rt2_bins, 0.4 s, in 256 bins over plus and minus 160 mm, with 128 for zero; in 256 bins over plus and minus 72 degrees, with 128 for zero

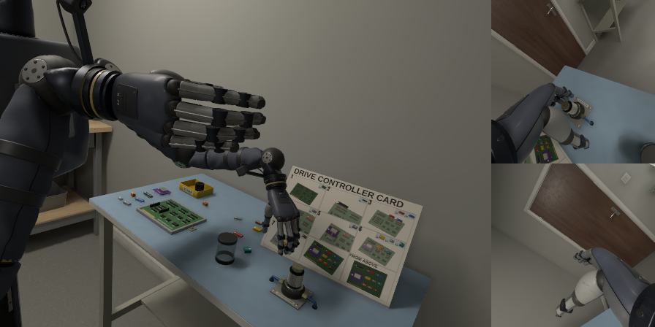R 524 -144 532, 80 60 2, 60 -80 -3, 96, tips 15 -12 123, 21 106 124, 4 106 125, -13 107 122, -28 104 102. L 592 245 135, 0 1 -100, -59 81 1, 90, tips 15 6 124, 21 -100 126, 4 -99 125, -13 -100 122, -28 -96 106. Camera 615 -510 567, -16 94 -29, 97 21 14

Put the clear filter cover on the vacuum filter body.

0 128 128 128 128 128 128 0 128 128 128 128 128 128 128 128 128 128 128 128 128 128 128 47 154 127 128 128 182 15 128 128 128 128 128 128 128 128 128 128 128 128 128 128 128
